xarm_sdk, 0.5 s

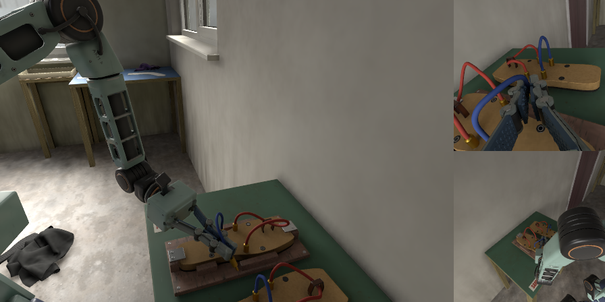R 489 127 834, 76 -60 -26, -62 -79 0, 5. Base. Camera 478 -281 1251, 3 90 -44, 100 -4 0
arm.set_servo_cartesian([488.6, 126.8, 834.2, 178.9, -75.2, -37.2])
arm.set_gripper_position(28)
base.move(0.0, 0.0, 0.0)

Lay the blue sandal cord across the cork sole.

arm.set_servo_cartesian([470.6, 160.2, 852.6, 178.8, -70.9, -18.1])
arm.set_gripper_position(0)
